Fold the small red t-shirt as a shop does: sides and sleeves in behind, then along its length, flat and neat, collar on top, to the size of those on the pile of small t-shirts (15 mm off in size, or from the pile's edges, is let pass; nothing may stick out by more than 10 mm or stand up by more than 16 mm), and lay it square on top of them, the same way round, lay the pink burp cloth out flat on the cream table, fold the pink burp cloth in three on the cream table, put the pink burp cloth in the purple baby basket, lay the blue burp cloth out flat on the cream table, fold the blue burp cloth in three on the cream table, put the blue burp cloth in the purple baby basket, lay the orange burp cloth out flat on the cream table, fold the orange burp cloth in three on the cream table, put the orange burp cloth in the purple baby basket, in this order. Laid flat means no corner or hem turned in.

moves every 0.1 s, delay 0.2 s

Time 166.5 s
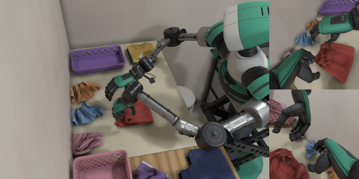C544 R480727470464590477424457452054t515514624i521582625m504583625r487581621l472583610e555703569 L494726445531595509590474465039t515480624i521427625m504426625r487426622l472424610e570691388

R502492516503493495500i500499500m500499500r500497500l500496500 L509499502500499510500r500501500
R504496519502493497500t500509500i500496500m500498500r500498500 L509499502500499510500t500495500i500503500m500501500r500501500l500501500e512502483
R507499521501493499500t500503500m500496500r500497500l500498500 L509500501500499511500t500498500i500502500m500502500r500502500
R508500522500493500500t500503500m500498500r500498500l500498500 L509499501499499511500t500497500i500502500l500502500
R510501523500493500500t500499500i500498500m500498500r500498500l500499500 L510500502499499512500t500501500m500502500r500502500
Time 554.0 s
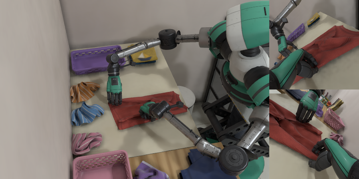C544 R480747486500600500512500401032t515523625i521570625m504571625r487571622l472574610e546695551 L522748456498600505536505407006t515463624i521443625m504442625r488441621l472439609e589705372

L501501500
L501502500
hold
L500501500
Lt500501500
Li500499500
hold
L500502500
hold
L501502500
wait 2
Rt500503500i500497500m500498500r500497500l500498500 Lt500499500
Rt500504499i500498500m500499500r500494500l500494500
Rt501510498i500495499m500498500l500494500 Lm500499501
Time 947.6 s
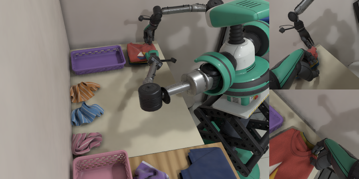C544 R523738605506592462459537584016t516535622i521565624m504567624r488565622l472567609e616677602 L531742560504591541508540409025t515473624i521433626m504433625r488432622l472430609e518690436

R500501498t500502500i500497500r500498500
R500501498t500503500i500497500m500498501r500498500l500498500
Rr500498500
R500500499t500503499i500497499m500498500r500497500l501497500
Rt500503499i500497499m500498500r500497500l501497500
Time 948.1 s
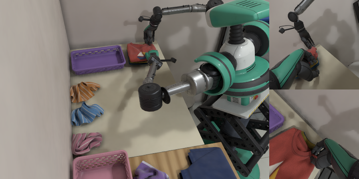C544 R523738604506592462459537584009t516538622i521561624m504563624r488562622l472564609e616677602 L531741560504591541508540409025t515473624i521433626m504433625r488432622l472430609e518690436

Rm500498500
R500499500
R499497501m500499500r500499500l500499500
R499495502t500501500i500498500
R499495502
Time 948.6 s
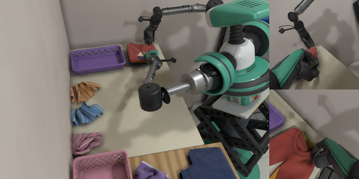C544 R523738604506592462459537584002t516542621i521558624m504560624r488558622l473560609e616677602 L531742560504591541508540409025t515473624i521433626m504433625r488432622l472430609e518690436

R498496503i500499500r500499500l500499500
R498498504t499497502i500501501m500500501
R498499505t499495502i500502501r500499500l500499500
R498499505r500499500l500499500
R498499505t500501500i500499500m500498500r500498500l500498500
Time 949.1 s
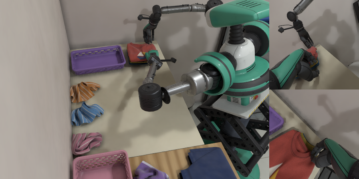C544 R522736606506592462459537584003t516541622i521558624m504560625r488557622l473559609e615677601 L531741560504591541508540409025t515473624i521433626m504433625r488432622l472430609e518690436

R498500504t500498501i500500501r500497500
R499500503t500501501i500498501m500496500r500494500l500495500
Rt500501501i500497500m500496500r500496500
Rt500503500i500495500m500496500
R500500500t500504500i500495500m500496500
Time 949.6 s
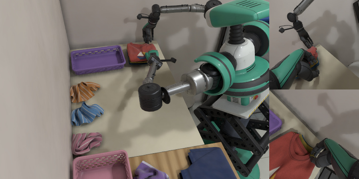C544 R521736608506592462459537584004t515538624i521557626m504557625r488552622l472555609e614678600 L531742560504591541508540409025t515473624i521433626m504433625r488432622l472430609e518690436

Rt500504500i500495500m500496500
Rt500502499i500498499m500499500
R500495499500501499500t500501499i500500499m500501500r500501500l500501500
R500488497499503499500t500498500i500503500m500504500r500504500l500504500
R500483495499504499500t500495500i500504500m500505500r500506500l500506500
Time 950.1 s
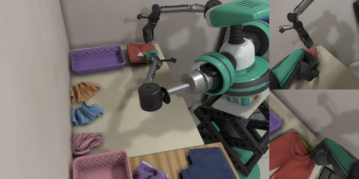C544 R521736608506592462460537584000t515541624i521553625m504552625r488551622l472553609e614678600 L531742560504591541508540409025t515473624i521433626m504433625r488432622l472430609e518690436

R501482494499505498500t500489500i500509500m500510500r500507499l500510500
R501483493499505498500t500494500i500505500m500505500r500506500l500506500
R502486491499506497500t500491500i500508500m500508500r500509500l500508500e497490494
R502490486499505498500t500496500i500504500m500503500r500506500e499491496
R503495481t500492500i500508500m500508500r500509500l500509500e501494500
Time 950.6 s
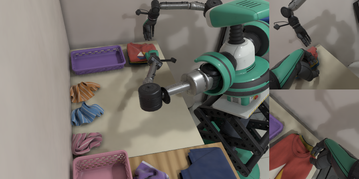C544 R521728605506592460468539586013t515533624i521561625m504561625r488559622l472562609e613674598 L531742560504591541508540409025t515473624i521433626m504433625r488432622l472430609e518690436

R504497478t500496500i500504500m500504500r500504500l500504500e503492501
R505499476t500494500i500506500m500506500r500506500l500506500e503495502
R504500479e501496501
R502502486r500503500
R501505493
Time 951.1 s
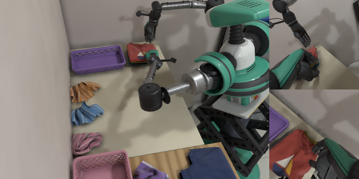C544 R523726594505591459471540587030t515525624i521570625m504569625r488570622l472572609e614670598 L531742560504591541508540409025t515473624i521433626m504433625r488432622l472430609e518690436

R501512497
R501516498
R500518499
R500515500
R500508502
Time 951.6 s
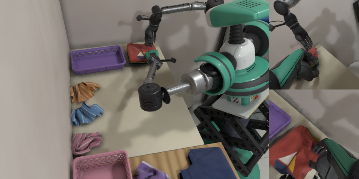C544 R523732591505591459471541587033t515523624i521571625m504571625r488571622l472574609e614672599 L531742560504591541508540409025t515473624i521433626m504433625r488432622l472430609e518690436

R500502503500499500500
R499500504500498500500 L500500501
R499500504500498500500 L500500502
R499500505500498500500m500501501
R499500505500498500500m500502501 L500500501
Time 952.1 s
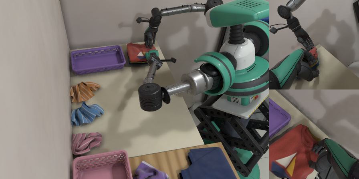C544 R523735592506591459470541586033t515523624i521571625m504570625r488571622l472574609e614674599 L531742560504591541508540409025t515473624i521433626m504433625r488432622l472430609e518690436

R499500505500498500500 L500500501
R499500505500497500500i499501501 L500499501
R499500505 L500499501
R499500504500498500500i499502500
R499500503i500502500 L500500501
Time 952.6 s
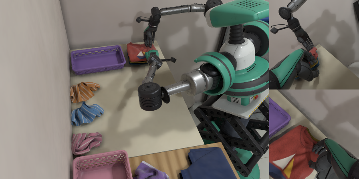C544 R522735595508591460466541585033t515523624i521571626m504571625r488571622l472574609e613675599 L531741561504591541508540409025t515473624i521433626m504433625r488432622l472430609e517690437

R499500502500499500500
Rm499502500
Ri501501500
hold
hold
L500500491
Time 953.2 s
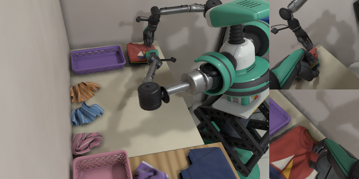C544 R522735596509591460465541584034t515523624i521572626m503572625r488571622l472574609e613675599 L531741561504591541508540409025t515473624i521433626m504433625r488432622l472430609e517690437

L500500482
Rm501501501 L498499483500501500500
L493499490
R500500501 L485500494500502500500
Rm500499500 L479500495500502500500
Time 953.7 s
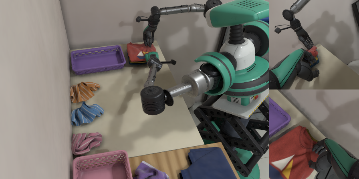C544 R522735596509591460465541584034t515523624i521572625m504572626r488571622l472574609e613675599 L530741555504591541507541409025t515473624i521433626m504433625r488432622l472430609e520690432

Ri500500499 L474499495500502500500
L472499494500502500500
L471500494500502500500
Ri500500501 L473500495
L484500499500501500500
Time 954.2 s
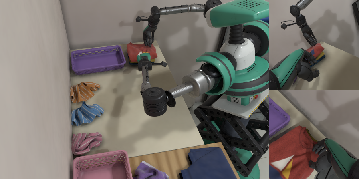C544 R522735596509591460465541584033t515523624i521571625m504571626r488571622l472574609e613675599 L518741552506591541504540409025t515473624i521433626m504433625r488432622l472430609e522689429

R500500501500499500500 L494500503
R500500502m500501499 L499500506
R499500502 L500499507
R499500502 L500499507
R500500502500499500500 L499500506
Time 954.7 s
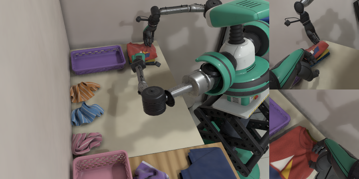C544 R522735597509591460464541584033t515523624i521571625m504571625r488571622l472574609e613675599 L512742553506591541503540409025t515473624i521433626m504433625r488432622l472430609e521689430

R500500502m500500501 L499500506
R500498502i500501500
R500488501500498500500 L501498492
R500477500500497500500i500502500 L501496480t500501500i500499500r500499500l500499500
R500474500501496501500i500501500e502487498 L498491477500505502500
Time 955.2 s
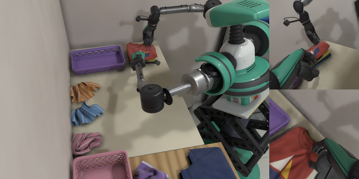C544 R522734598510591460463541583033t515523624i521571625m504571625r488571622l472574609e612676598 L511741555506591541503540409025t515473624i521433626m504433625r488432622l472430609e519689433

R501478499501495501500e503486498 L494484480499510503500t500502500m500499500r500499500
R502483500502492501500i500499500e505491501 L489475483499513503500r500499500l500499500
R503484502503489502500 L485467484499514503500t500502500i500499500m500498500r500499500l500499500
R505485502503488503500 L482467481498514503500
R507485502504487503500 L480470478498514503500
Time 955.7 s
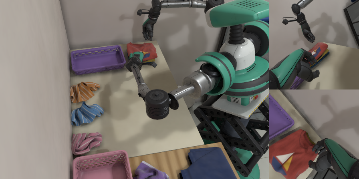C544 R522723598513592464454538580034t515523624i521572625m504572626r488571622l472574609e614670598 L508733544508592539489540409028t515475624i521432626m504432625r488431622l472429609e524689425

R509487502504487503500 L480476474499512502500
R510487503504486503500 L480482471499510501500
R512488504504485503500 L480486470498509500500
R513489504504485503500 L481488469498508500500
R513490504504485503500e518493509 L482491470498507500500
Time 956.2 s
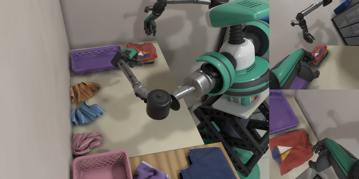C544 R526716600516595474433530568034t515523624i521571625m504572626r488571622l472574609e621667603 L498720531512593535468537413030t515476624i521431626m504430625r488431622l472429609e525688424

R512491503504485503500e518494508 L483494471498506500500
R511492503505484503500 L484496473498506500500
R510494502504485504500 L485498475499505500500
R510495501503486505500 L491499485499503500500
R509496500503486505500
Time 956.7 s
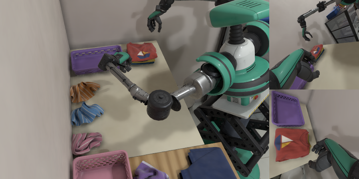C544 R533712602516598487415521548034t515523624i521571625m504572626r488571622l472574609e630665608 L490717515516594531457535417030t515476624i521431626m504430625r488431622l472429609e526687423

R509496499503487505500
R508496499503488506500
R507497498502488506500
R506497498502489505500
R506498498502490504500
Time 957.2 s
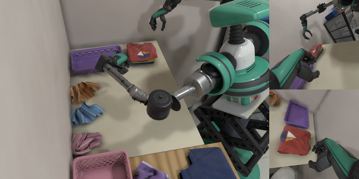C544 R537710602508600495404509527034t515523624i521571625m504572626r488571622l472574609e640667612 L488717513517594530456534417030t515476624i521431626m504430625r488431622l472429609e526687423

R506498498502490504500
R506499498502491504500
R505499498502492504500
R503500499501495502500
R501500500500498501500
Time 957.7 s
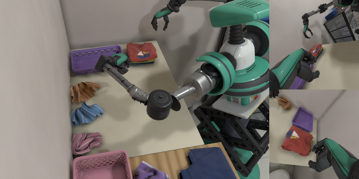C544 R540709601501600500400501509034t515523624i521571625m504572626r488571622l472574609e646670615 L488717513517594530456534417030t515476624i521431626m504430625r488431622l472429609e526687423

hold
hold
Li500499500
Lt515495501i501490501m500495502r500499500
Lt540475492i502468498m500477504r499488502l499495500
Lt550455477i504445486m500443496r498466501l495484498
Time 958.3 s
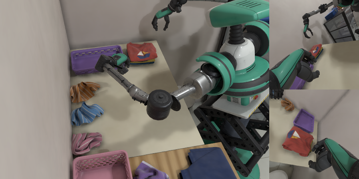C544 R540709601500600500400500506034t515523624i521571625m504572626r488571622l472574609e648671616 L488717513517594530456534417031t515476624i521430626m504430625r488431622l472429609e526687423

Lt535442461i505441473m500430480r496442488l490463488
Lt501441455i503465480r496445479l490459481
Lt489462470i501485488r498466481l494472483
Lt488481485i501492492m500490491r499487489l498487490
Lt494495498m500493493r500491491l499493493
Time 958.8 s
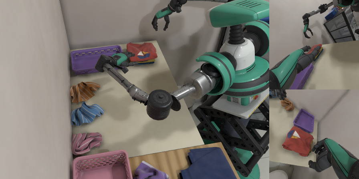C544 R540709601500600500400500506034t515523624i521571625m504572626r488571622l472574609e648671616 L488717513517594530456534417032t566406581i526363604m504355610r483367609l462388596e526687423

Ri500501500 Lt497499501l499495495
Rt515507501i500510501m500505501r500501500 Lt498500501
Rt539524493i502535497m500526503r499512502l499504500 Lt497499500l500501500
Rt550544478i504559482m500548499r498533501l494519497 Lt499500500l500500499
Rt536558462i505556474m500562485r496559486l491534489 Ll500499498
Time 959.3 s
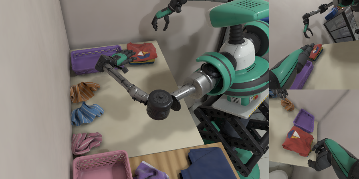C544 R540709601500600500400500506035t524526625i521578626m504575626r488572622l472574609e648671616 L488717513517594530456534417030t556396575i527356597m504347602r483355597l460377586e526687423

Rt503560455i503531480m500549480r496556476l491537482 Ll500498498
Rt486541469i501511490m500527483r498533481l494528481
Rt487519486i501505495m500511491r499511491
Rt493506496i501505494m500507492r499506493l498507492
R502499499500500499500t498501499m501506493 L501500501
